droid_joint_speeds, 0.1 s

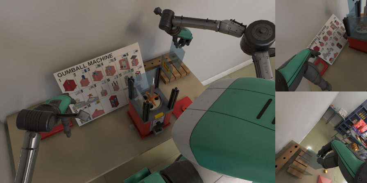R joints 127 33 -119 79 85 -107 129, 581 -293 253, 0 -3 -100, -6 -100 3, 0, tips 15 39 124, 24 52 125, 7 51 126, -10 40 58, -22 41 53. L joints 120 91 -85 125 97 -74 11, 431 300 316, 0 0 -100, -91 42 0, 96, tips 15 16 121, 21 -108 123, 4 -110 123, -13 -111 119, -28 -108 100. Torso joints 204. Base. Camera 58 255 925, 48 -29 -83, -50 -86 1

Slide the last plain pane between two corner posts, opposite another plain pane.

[0.49, -0.03, -0.05, -0.06, 0.30, -0.23, -0.31, 1.00, 0.000, 0.000, 0.000, 0.000, 0.000, 0.000, 0.000, 0.000, 0.000, 0.000, 0.000, 0.000, 0.000, 0.000, 0.000, -0.04, 0.00, -0.04, 0.00, -0.03, 0.05, -0.01, 0.00, 0.000, 0.000, 0.000, 0.000, 0.000, 0.000, 0.000, 0.000, 0.000, 0.000, 0.000, 0.000, 0.000, 0.000, 0.000, 0.014, 0.000, 0.000, 0.00]
